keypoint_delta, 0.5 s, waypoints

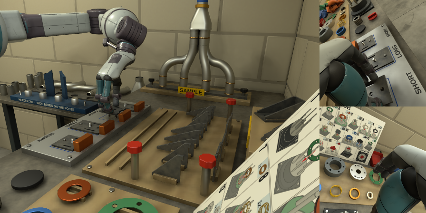R -341 -27 210, 0 100 0, 71 0 -71, 119, tips 21 -14 152, 30 130 154, 6 130 155. L -152 244 712, -1 100 0, 30 0 96, 39, tips 21 -30 153, 30 -85 154, 6 -92 154. Base. Camera 295, 1 33 94, 100 -2 0

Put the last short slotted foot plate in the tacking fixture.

R500500500 L503508499495499485504499513t501487497i500508498m500503499 B500500500
